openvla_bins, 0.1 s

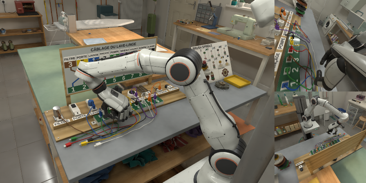R -103 140 1008, -11 85 52, 99 12 1, 12, tips 24 43 155, 25 91 157, 9 62 105, -14 57 94, -31 56 84. Base. Camera 727, 6 -86 -51

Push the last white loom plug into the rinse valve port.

120 135 120 122 147 142 23 128 128 128 128 128 128 128 128 128 128 128 128 128 128 128 128 128 128
